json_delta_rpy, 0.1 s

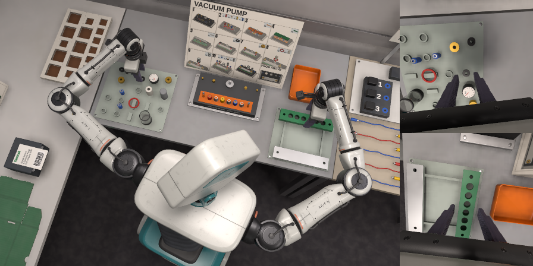R 550 -230 911, -1 0 -100, 98 22 -1, 62. L 421 449 905, 0 0 -100, 95 31 0, 40. Base. Camera -69 -76 2267, 26 14 -96, 45 -89 -1

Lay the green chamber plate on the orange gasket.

{}
